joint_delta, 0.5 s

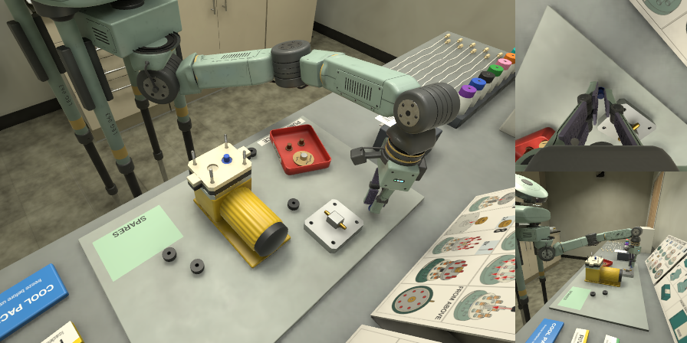R joints -30 103 81 59 84 104 126, 864 1 49, 0 0 -100, 41 -91 0, 9. Torso joints 600. Base. Camera 879 -473 574, -38 56 -74, 81 58 2

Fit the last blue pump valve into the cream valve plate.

R469567426631423568489497 B500500500
